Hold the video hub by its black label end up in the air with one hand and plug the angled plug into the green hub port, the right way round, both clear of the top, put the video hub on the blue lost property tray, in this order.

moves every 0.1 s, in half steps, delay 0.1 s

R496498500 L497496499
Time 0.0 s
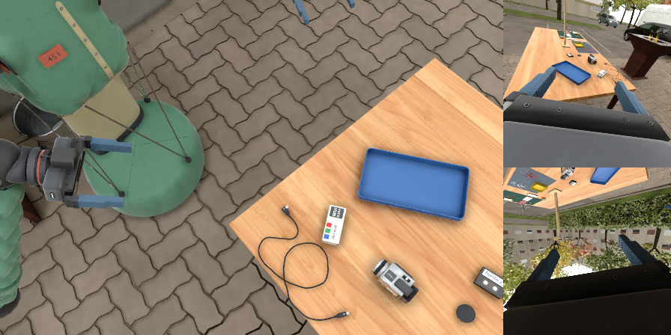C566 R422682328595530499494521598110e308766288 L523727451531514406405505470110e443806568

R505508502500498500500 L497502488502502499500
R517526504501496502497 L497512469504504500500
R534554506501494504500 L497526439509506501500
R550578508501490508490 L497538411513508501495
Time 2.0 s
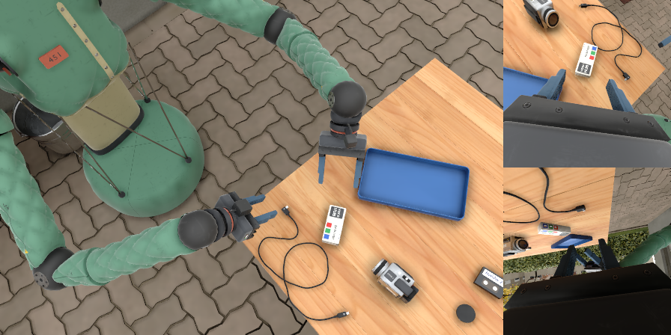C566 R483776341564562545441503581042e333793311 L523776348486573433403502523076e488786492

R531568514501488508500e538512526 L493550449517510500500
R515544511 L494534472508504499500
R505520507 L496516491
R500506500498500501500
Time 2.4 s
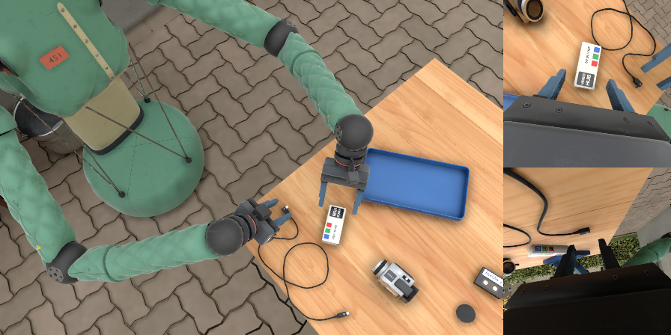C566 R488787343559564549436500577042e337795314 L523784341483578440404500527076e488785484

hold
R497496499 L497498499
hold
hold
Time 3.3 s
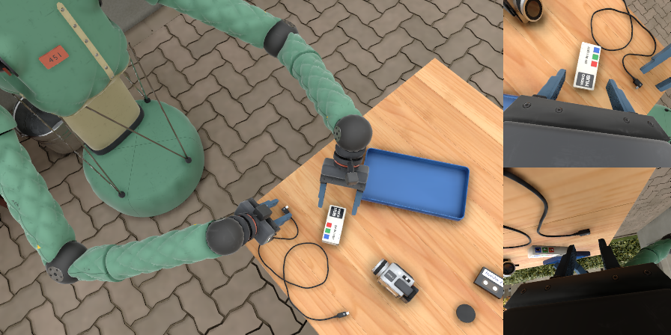C566 R488787343559564549436500577042e337795314 L523784340483578440404500527076e488785484

hold
R498498501
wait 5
R498498501 L498500501
R498500501 L497504499
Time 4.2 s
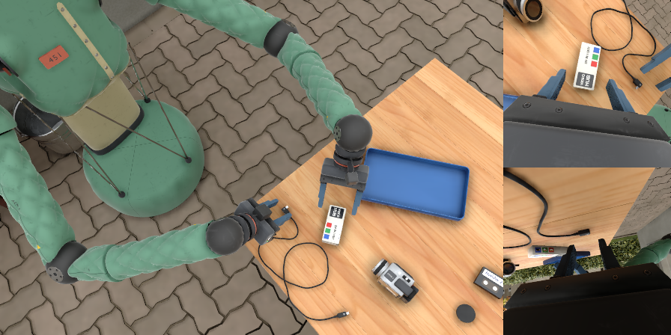C566 R488787343559564549436500577042e337795314 L523784340483578440404500527076e488785484

R498502501 L497506499
R500504500502502499487 L497508499500500500486
R500504500 L497508499
R499502503 L499506496
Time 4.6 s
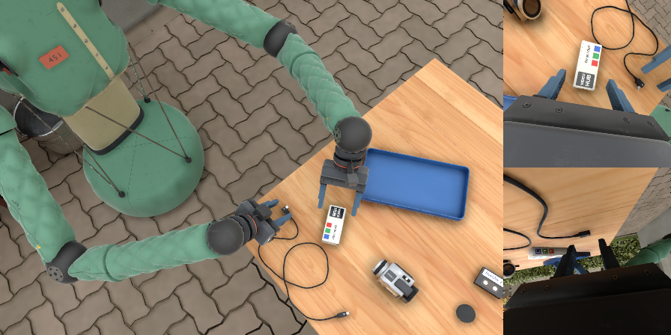C566 R488788343559564549437500577042e337796314 L523786340483578440404500527076e488785484

R499502503 L499506496
R500502500 L497506499
R500502500 L497506499
R498502501 L497506499
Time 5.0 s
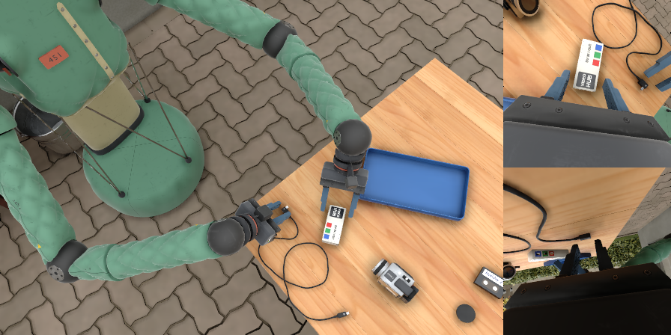C566 R488790343560564549437500578029e337796315 L523789340483578440404500527062e487786484

R498504501 L498506501
R497504499 L498506501
R498502501 L498508501
R498502501 L498508501
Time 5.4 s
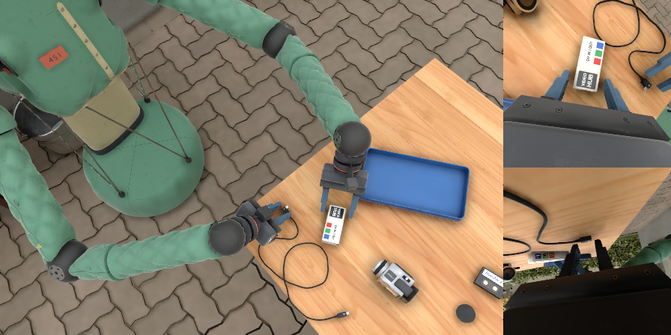C566 R488791344560564549437500578029e336797315 L523791340483578440404500527062e487787484

R498504501 L498508501
R497504499 L497506499
R497502499 L497502499
R497502499
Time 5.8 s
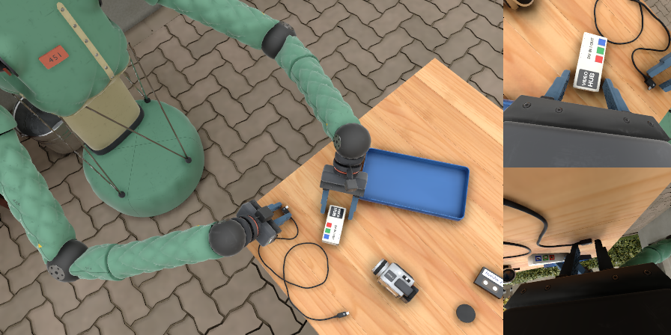C566 R489793344560564549437500578029e336797316 L523793340483578440404500527062e486788484

hold
R496500501
R496500501
R498500501
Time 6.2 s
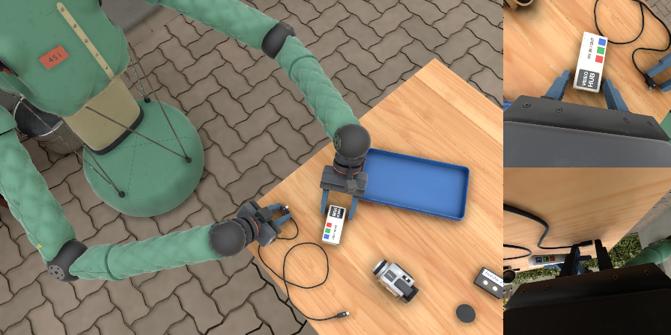C566 R488793344560564549437500578029e336797316 L523794339483578440404500527062e486788484

R497500499
R497500499
R498496501
hold
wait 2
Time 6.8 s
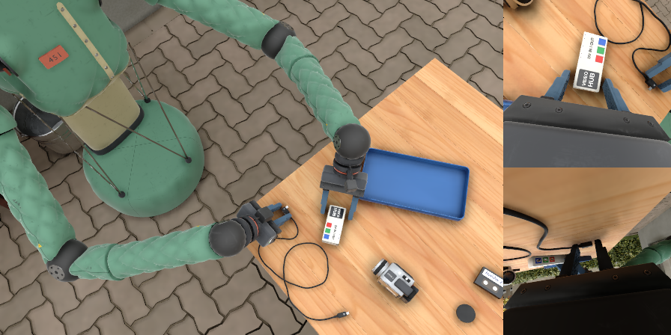C566 R488794344560564549437500578029e336798316 L523794339483578440404500527062e486788484

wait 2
R497498499500500500471 L498496501500500500460
L498496501500500500460
L498496501500500500460
L497496499500500500460
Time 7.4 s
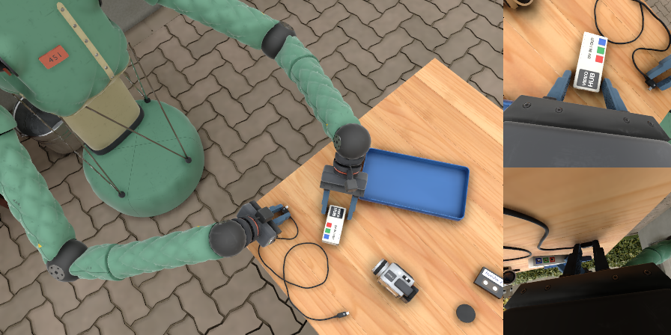C566 R488794344560564549437500578021e336797316 L523793340483578440404500527047e486788484

L497498499500500500490
L496496501500500500490
L496496501500500500490
R498488501 L498488501
R498476501 L497476499
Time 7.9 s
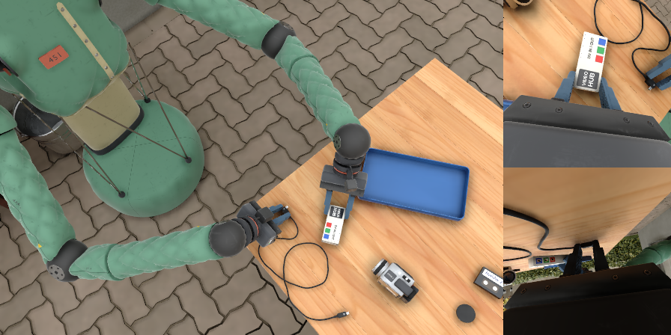C566 R488794344560564549437500578020e336798316 L523793340483578440404500527043e486788484

R497460499 L497460499
R496446500 L498446501
R498440501 L498438501
R498446501 L498442501
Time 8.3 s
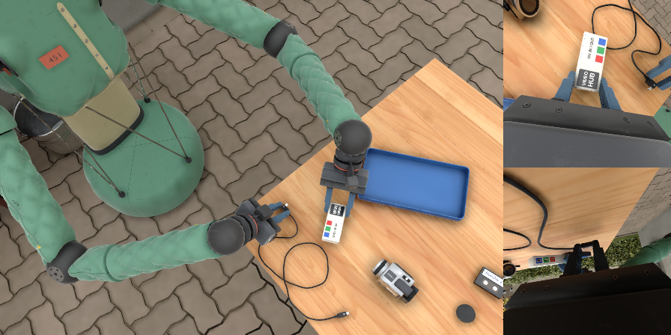C566 R488786343560564549437500578020e337795314 L523786339483578440404500527043e488785483

R498462501 L498462501
hold
R498496501
L496496500
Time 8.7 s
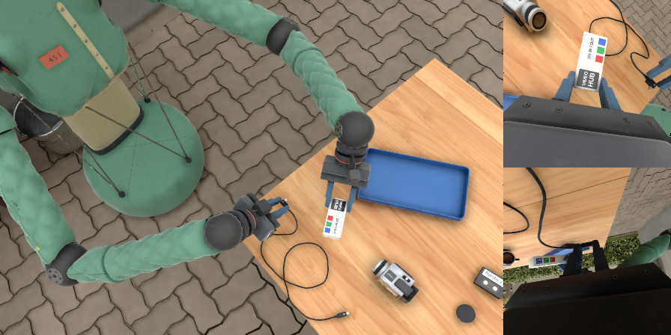C566 R488779344559564549437500578020e339791312 L523779340483578440404500527043e490781482

hold
R498490501494498496500 L496492501501498502500
R500480500488494492500 L495486504502498506500
R502470499479488485500 L492478507503496514500
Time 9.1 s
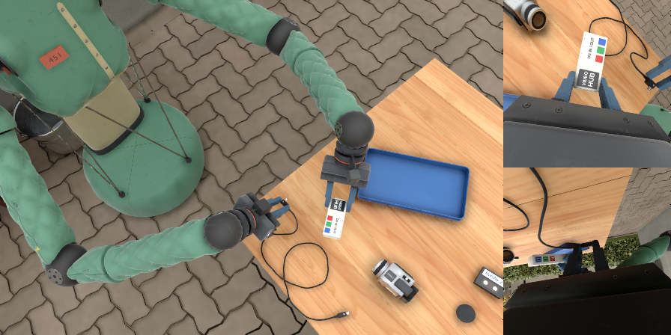C566 R489777344560564547435505576020e339790311 L522778340482578440404497526043e490781482

R504462499468484478500 L490474513504492520500e495502483
R505458496462482474500 L489474515504490522500e495504483
R507460495462480474500 L488476513507492523500
R507464497460478475500e509482490 L490478513507492523500
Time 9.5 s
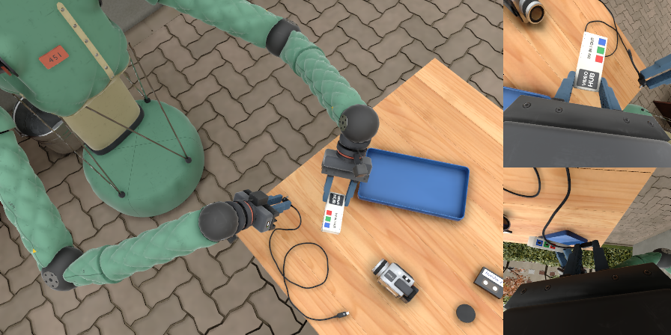C566 R490770343566564540430532564020e340787308 L521773342474577441404483520043e490781482

R507466495461478477500 L491482514507492523500
R507468495461480477500 L491484514507492523500
R507468495459480477500 L488482513509492522500
R506472498459480477500 L488484513508492520500
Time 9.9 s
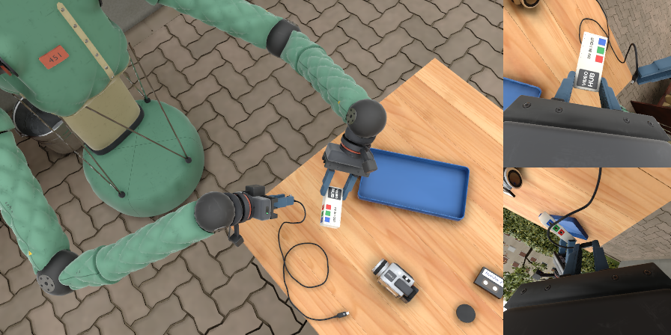C566 R492764342571563531430561538020e340781305 L519770345464574444407465513043e490781481

R506472498459478477500 L490484513506492521500
R508474499460478479500 L490486513506494521500
R507476497458480480500 L490486513508494520500
R507480497458480480500 L492488512508494520500
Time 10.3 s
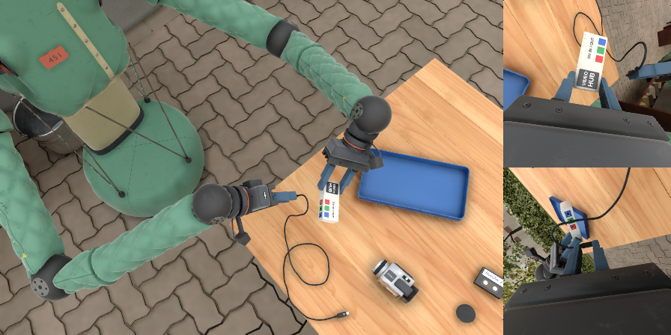C566 R495759342577559524438579504020e340776301 L517768348455571445414450506043e490781481

R507480497459480482500 L492488512508494520500
R508480499457482483500 L491488510508494520500e493506481
R508480499457482483500 L491488510510494520500
R508486499457480483500e504486494 L489488511510496520500
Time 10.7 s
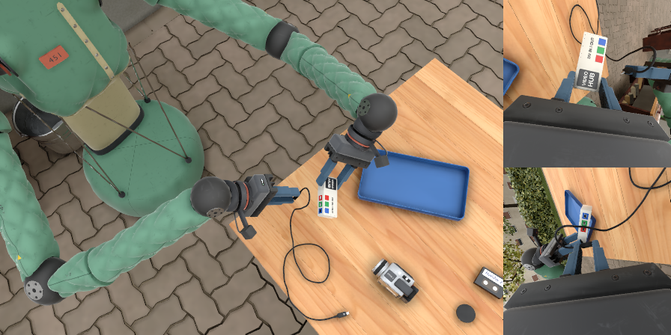C566 R497755341582554517452582469020e339771298 L516766351447566447423436498043e489782480

R507486497457480484500 L491488510508496520500
R510488498456482485500 L493490509508496520500
R511488500457482484500 L495490509510496520500
R511492500456482485500 L493490509509496518500
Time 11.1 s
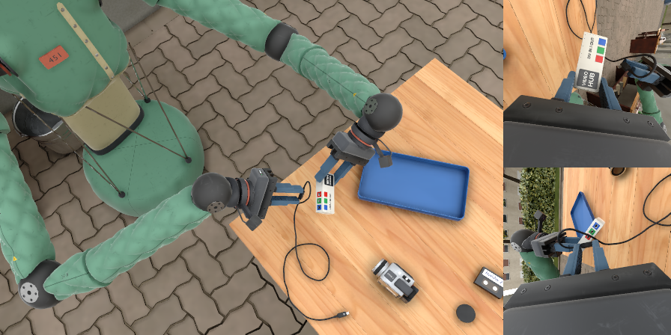C566 R500753341586549512468571437020e339766295 L515764353438561450434426491043e489783479

R511494500456482485500 L493490509509496518500
R511498500456484485500 L494490507509496518500e503492490
R513500499454484486500 L495492504510496520500e513480499
R516504502459486488500 L497492503509498518500e511482500
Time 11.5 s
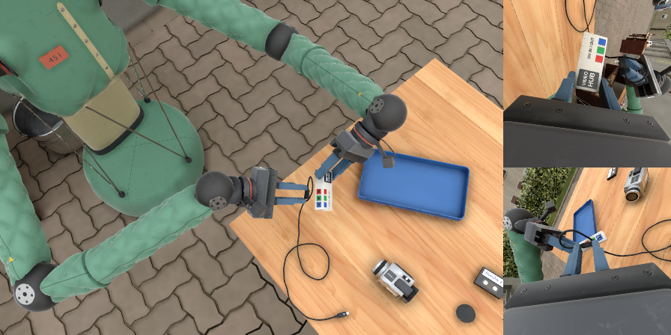C566 R503753341591541507488543411020e339760292 L514763354431554453447417482043e490781480

R519508503466488490500 L499494503507498512500
R517510504478492494500 L496496501505498507500
R511510502
R504504500
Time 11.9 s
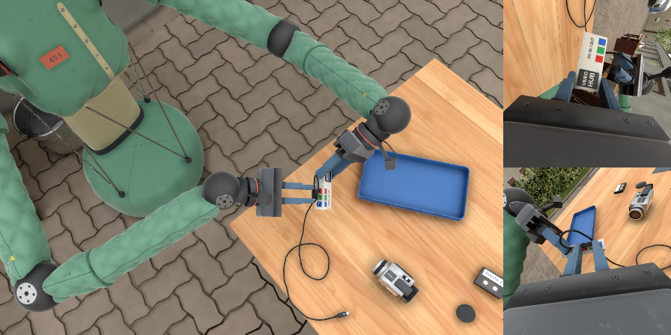C566 R507755341592538506495528404020e341759293 L514763355428551454453414478043e490780480

hold
hold
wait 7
R497498503499500498500
R497500503497502499500
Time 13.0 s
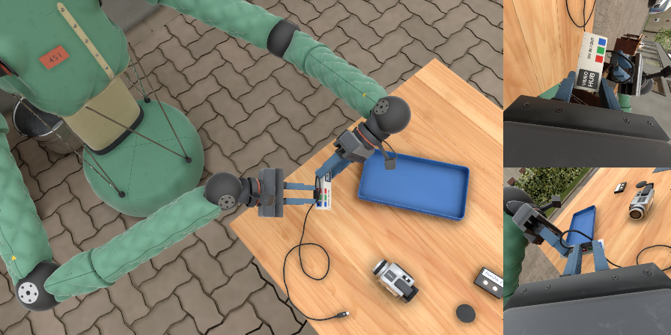C566 R508756341592538506495528404020e342759293 L514763355428551454453414478043e490780480

R499502503497502499500
R501502502
R501504502
R501502502
